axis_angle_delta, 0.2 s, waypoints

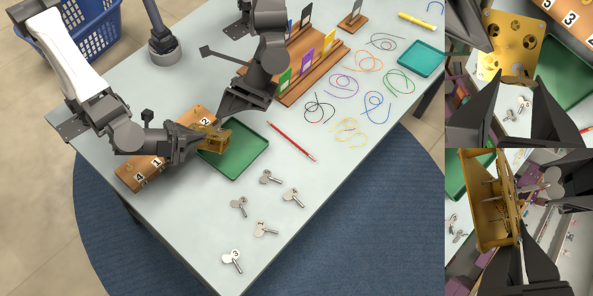R 406 -144 148, 46 83 -31, -37 50 78, 5. L 388 -70 156, 15 -65 -75, -45 63 -63, 43. Camera 857 -385 898, -44 29 -85, 62 79 -5

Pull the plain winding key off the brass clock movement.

right position: 0.1 0.0 0.0; rotation: -0.18 -0.32 -0.93 0.4; gripper: 0.4
left position: 0.2 0.0 0.1; rotation: 0.74 0.66 0.15 0.7; gripper: 3.3
